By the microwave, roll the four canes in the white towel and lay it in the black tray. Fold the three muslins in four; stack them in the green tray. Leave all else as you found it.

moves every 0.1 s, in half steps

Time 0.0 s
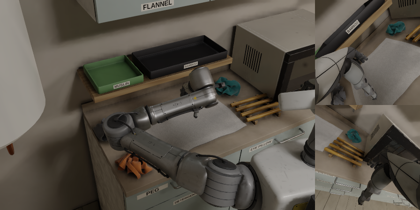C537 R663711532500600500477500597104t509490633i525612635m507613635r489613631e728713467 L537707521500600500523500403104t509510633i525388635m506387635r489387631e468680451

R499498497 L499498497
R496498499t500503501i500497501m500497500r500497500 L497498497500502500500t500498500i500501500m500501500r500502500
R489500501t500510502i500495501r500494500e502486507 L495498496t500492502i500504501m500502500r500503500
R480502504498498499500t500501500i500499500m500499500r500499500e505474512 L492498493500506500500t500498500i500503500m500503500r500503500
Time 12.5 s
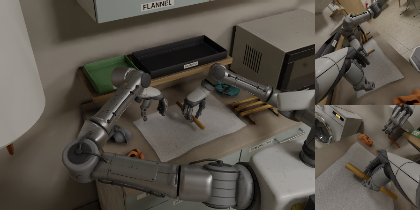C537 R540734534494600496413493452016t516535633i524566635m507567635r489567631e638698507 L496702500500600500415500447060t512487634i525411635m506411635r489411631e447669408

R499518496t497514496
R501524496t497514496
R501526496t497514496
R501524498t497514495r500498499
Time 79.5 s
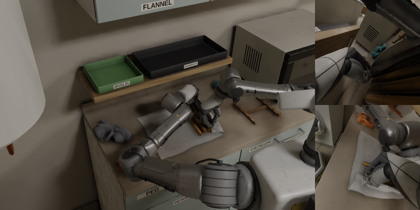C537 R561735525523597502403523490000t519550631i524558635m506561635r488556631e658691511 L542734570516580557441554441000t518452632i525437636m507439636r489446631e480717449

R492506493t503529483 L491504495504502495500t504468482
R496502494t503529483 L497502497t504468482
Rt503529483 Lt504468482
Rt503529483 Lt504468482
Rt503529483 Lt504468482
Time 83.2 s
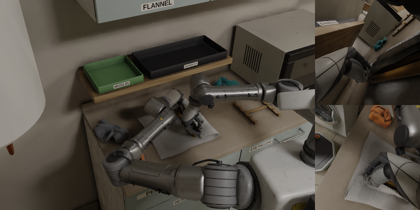C537 R544736515548587513416550478000t519550631i524558635m506561635r488556631e627683508 L522736562514582555441552437000t518452632i525437636m507439636r489446631e467709438

R483502486t503529483 L478506489t504468482
R483502486t503529483 L478506489t504468482
R486502485t503529483 L482506492t504468482
R488502486t503529483 L483506493t504468482
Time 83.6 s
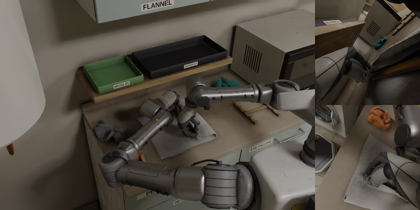C537 R541737513548587513416550478000t519550631i524558635m506561635r488556632e623683506 L518736560514582555441552437000t518452632i525437636m507439636r489446631e464707435

R493502489t503529483 L487506496t504468482
R496502492t503529483 L492506498t504468482
R500502494t503529483 Lt504468482
Rt503529483 Lt504468482
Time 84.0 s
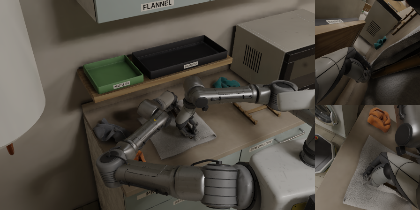C537 R539737512548587513416550478000t519550631i524558635m506561635r488557632e622683506 L516737559514582555441552437000t518452632i526437636m507439636r489446631e463706434

Rt503529483 Lt504468482
Rt503530483 Lt504468482
Rt503530483 Lt504468482
Rt503529483i497480490 Lt504469483
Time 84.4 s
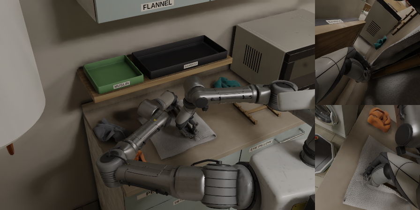C537 R539737512548587514416550478000t519550631i524558635m506561635r488557632e622683506 L516737559514582555441552437000t518452632i526437636m507439636r489446631e463706434

Rt502519491i498486494m500491496r501500500 Lt502478490i496520492m499510496r500498500
Rt499502499i499497498m500497498r501503500 Lt500496498i498509496m499504498r500494500
Rt498490503i500504501m501501500r500505500 Lt499507502i499502499m500500499r500492500
Rt498489503i501503501m501501500r500505499 Lt498509502m500499500
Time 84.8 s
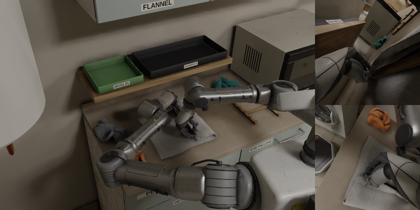C537 R539737512548587513416550478000t518548632i524559635m506561635r489559632e622683506 L516737559514582555441552437000t518454632i525437636m506439635r489442631e463706434

Rt498489503 Lt499508502
Rt499494501i500503500m500504501r500502500 Lt499507501i500500499m500497500r500497500
Rt499496500i500503500m500506501r500503500 Lt499506501i500498499m500497500r500497500
Rt500499500m500507502 Lt500502500
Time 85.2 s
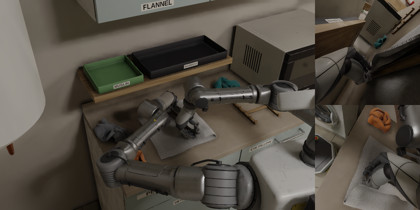C537 R539737511548587513416550478009t516537635i525563635m506561634r489563631e622683506 L516737559514583555442551437012t516465635i525437635m506436635r489436631e463706434

Rt500499500m500507502 Lt500499500i500498500
Ri500502500m500508502r500501500 Lt500500499i500497500m500498500r500498500
Rt500497500i500504500m500511502r500503500 Lt500501500i500495500m500497500r500497500
L503500499t500502500
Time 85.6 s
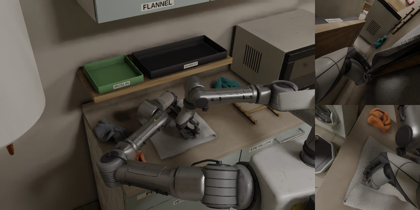C537 R539737511548587513416550478013t516536635i525565635m506564634r489566631e622683506 L516737559514583555442551437015t516465634i525434635m507434635r489434631e463706434

Rm500510503 Li500496500
Rm500509503 Li500498501
R499502497m501509504 L501496496
R495500496 L497496495i500500501
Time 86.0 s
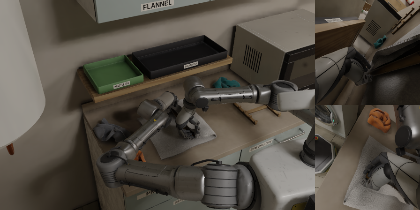C537 R539737511548587513416550478018t516534635i525568636m506567634r489568631e622683506 L516737559514583555442551437019t516466635i525430635m507432635r489432632e463706434

R490498493m501509504 L492494493499500502500
R485498489 L488494492i501502500
R481496488499500502500 L485490489497500501500
R481494488 L483490486497500503500i500502500
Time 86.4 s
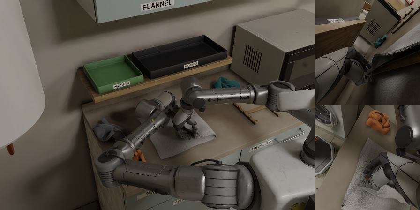C537 R535736510548587513416549478020t516534635i525568636m507571636r489568631e619683505 L513737557513583554441550437018t516466635i525431636m507432635r489432632e461703432

R483492488499500502500 L482488484
R485488489499500504500m499495499 L484486484497500503500
R488488490m499493498 L482486484497500503500
R494486494499498504500t500498500i500502500m499495498r500502500 L482486484497500503500t500502500i500499500m500499500r500498500
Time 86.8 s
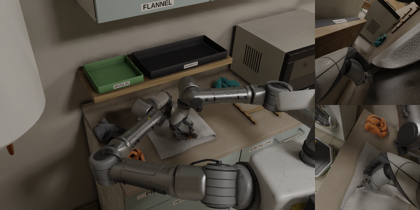C537 R531735508546588512415548477020t516534635i525568636m506571637r489568631e616682504 L508734554511585552440548436018t516466635i525432636m507432635r489432632e458698430

R501482498498498506500t499496500i500504500m500501499r500504500 L482486477497500503500i500498500m500498500
R505476504499498510500t500499500i500501500m500500499r500501500 L482482471495498503500i500499500m500499500r500499500
R510468507498498512500t499497500i500503500m500503500r500503500e522488511 L481478460493496502500t500503500i500497500m500497500r500497500
R513460511495496515500t500499500i500501500m500501500r500501500 L482476450492494499500t500501500i500499500m500499500r500499500
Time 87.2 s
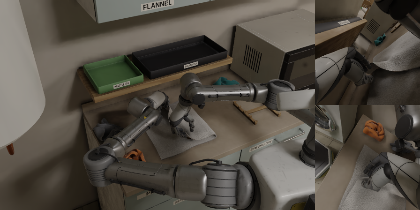C537 R531730509541591512413542475023t515531635i525570636m506571635r489571631e619681505 L504731549509586549440544433022t515468635i525430636m507431635r489430632e455694425

R515458513495496517500t499496500i500504500m500504500r500505500 L483474440490492499500t499504500i500496500m500496500r500496500e477472455
R515462518494494519500t500499500i499500500m501500500r500501500 L483470434490490499500t500501500i500499500m500499500r500499500e476466450
R515470519495494517500t499496500i499503500m500503500r500503500 L483468427488490498500t499504500i500496500m500496500r500496500e477464447
R515480519495494517500t500499500i500501500m500500499r500500501 L485468424486488498500t500501500i500500499m500499500r500499500e478462443
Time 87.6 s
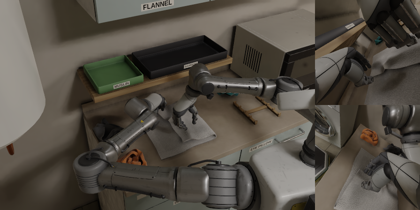C537 R533723512528595510409530470029t515528635i525573636m507573636r489574631e627680508 L500726535507590544446540426028t515471635i525427636m507428635r489427632e450688413

R515490524495494515500t499496500i500504500m500504500r500504500 L483466421486488498500t499504500i500497500m500496500r500496500
R514496528493494515500t500500499i500501500m500501500r500501500 L484466419487488496500t500501500i500499500m500499500r500499500
R514498536494494513500t500497500i500503500m500504501r500503500 L486466418487486496500t499504500i500496500m500496500r500496500
R514498542495492515500t500499500i500501500m500501500r500501500 L488468419487486494500t500501500i500499500m500499500r500499500
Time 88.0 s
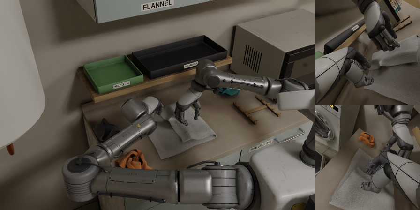C537 R535722518518598506408519465034t515526634i525576636m507576635r489577631e633683509 L496719518505593536454534418033t514474635i525425636m507424635r489424632e446678399

R514498547495492515500t499496500i500504500m500504500r500504500 L488470420487488494500t499504500i500496500m500496500r500496500
R514498549493492515500t500499500i500501500m500501500r500501500 L488470425487488494500t500501500i500499500m500499500r500500499
R512498548494492513500t499496500i500504500m500504500r500504500 L490472432489488494500t499504500i500496500m500496500r500497500
R511498545496492511500t500499500i500501500m500501500r500501500 L490474438489488494500t500501500i500499500m500500499r500499500
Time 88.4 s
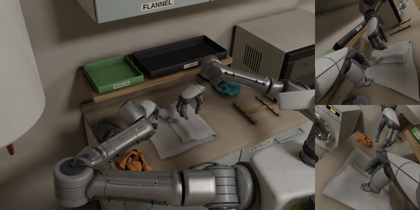C537 R537722528507600502409508459040t514523634i525579636m507579636r489579632e635685509 L493713503506595529463529412039t514477635i525422635m507421635r489422631e446664385

R511498539497494510500t499496500i500504500m500504500r500504500 L492480447491490495500t499504500i500496500m500497500r500496500
R511498533497496510500t500499500i500501500m500500499r500501500 L495482456493492496500t500501500i500499500m500499500r500499500
R507498525498496508500t499496500i500504500m500503500r500503500 L500488468t499504500i500496500m500496501r500496500
R505498516t499494500i500506500m500506500r500506500 L500492481496498499500t499506499i500494500m500494500r500494500
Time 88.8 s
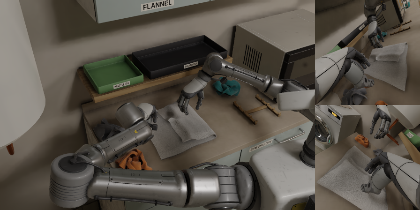C537 R538722535501600500410501456045t514520634i525582636m507581635r489582632e634686509 L492710494508596525469526409044t514479635i525419636m507419635r489419631e449652377

Rt499491500i500509500m500510501r500509500 L501496490498498499500t499507500i500493500m500492500r500492500
Rt498489499i500510500m500511500r500511500
Rt498489500i500511500m500511500r500511500 Li500497500
Rt498489500i500511500m500511500r500511500 Lt500501500
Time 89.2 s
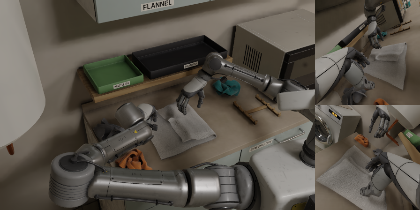C537 R538722537500600500411500455069t512508634i525594636m507594636r488594632e634686509 L492710492508597524470526408059t512487634i525412636m507411635r488411631e449650376

Rt498489500i500511500m500511500r500511500
Rt498489500i500511500m500511500r500511500
R504498499t498489499i500511499m500511500r500510500
Rt499492499m500508500r500508499 L505498497
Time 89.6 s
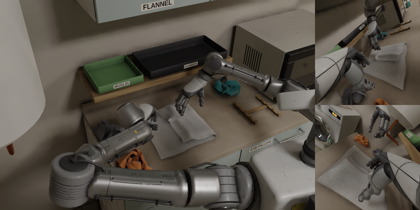C537 R538722537500600500411500455099t509494634i525609636m507608636r488608632e634686509 L492710492508597524470526408059t512487634i525411636m507411635r488411631e449651376

Ri500504499
hold
R503498497r500501500
hold
Rt500499499i500503499m500501499
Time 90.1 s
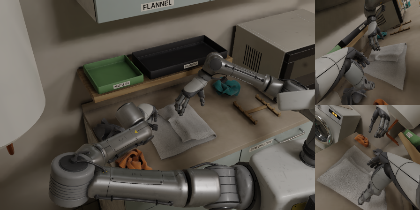C537 R538722537500600500411500455104t509490633i525612635m507612636r488613631e634686509 L492710492508597524470526408059t512487634i525411636m507411635r488411631e449651376

Rt499491497i500512495m500507497r500503499
Rt498481491i500520488m500516491r500510495
Rt497476487i500523483m500523484r501518488
Rt498480485i500519482m500522482r500525481
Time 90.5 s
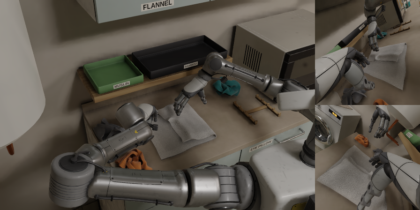C537 R538722537500600500411500455104t507472625i525631624m507627627r488623626e634686509 L492710492508597524470526408059t512487634i525411636m507411635r488411631e449651376

Rm500513488r500518485
Rm500508491r500509491
Rm500504496r500505495
Ri500499501m499500500r500501499
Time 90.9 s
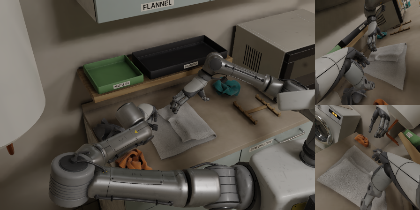C537 R538722537500600500411500455104t506461615i525642612m507641614r489640611e634686509 L492710492508597524470526408059t512487634i525411636m507411635r488411631e449651376

R503500499t500501501i500499501m500499501
R503502499t499505504i500497502m500498502r500496503
R503506499t500503502i500497503m500498503r500497503
R502512501t499503502i500497502m500498501r500495504
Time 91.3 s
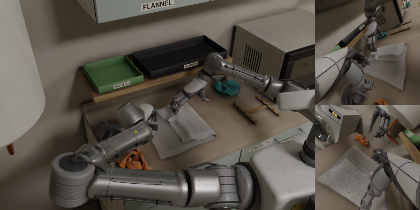C537 R538723537500600500411500455104t506464618i525639614m507640615r489639612e634686509 L492710492508597524470526408059t512487634i525411636m507411635r488411631e449651376

R501516503t499509505i500493504m500495502r500496504
R501520503500502500500t500502501i500498502m500497503r500498502
R502522501t500503504i500498503m500497504r500496504
R502522501499502502500t500500503i500499503m500497504
